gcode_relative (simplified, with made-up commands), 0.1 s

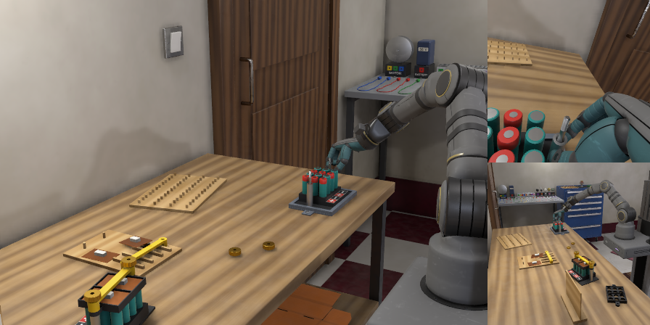R 478 -355 58, 27 43 -86, 87 -49 2, 3, tips 14 28 104, 14 50 105, 6 38 53. Base. Camera -137 1048 573, 51 -81 -30, -85 -53 -3

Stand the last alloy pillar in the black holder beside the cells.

G91 G1 X0.0 Y0.0 Z0.0 A0.0 B0.0 C0.0 S4.3
M100 (index) -0.2 2.3 0.2
